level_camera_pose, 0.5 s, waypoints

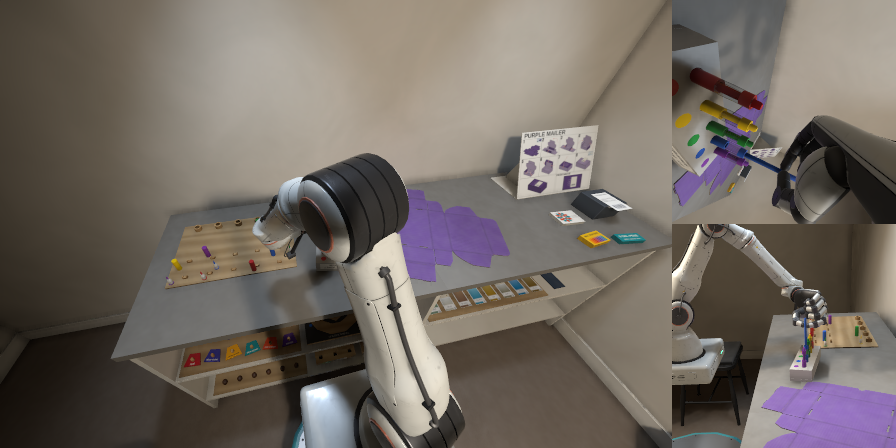R 94 529 559, 97 22 -11, 11 -3 99, 0, tips 24 55 154, 26 77 156, 9 63 92, -14 60 82, -30 58 74. Base. Camera 1519, 0 69 72, 100 0 0
R523632390597522489511497599000t500500500i500500500m500500500r500500500l500500500 B500500500

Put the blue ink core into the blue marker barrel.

R523639390t501503499i500497498l501500500
